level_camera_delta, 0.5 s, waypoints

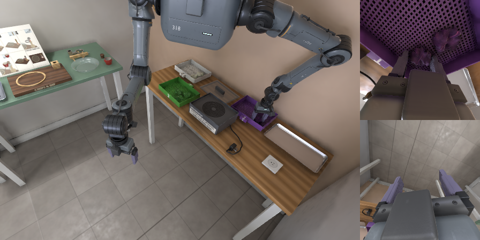R -190 716 441, 0 100 0, -96 0 29, 94. L 571 847 845, 0 100 0, 100 0 -10, 58. Base. Camera 876, 5 73 69, 100 -7 0

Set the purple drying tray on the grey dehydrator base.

R500500500 L500503500500500500510 B500500500
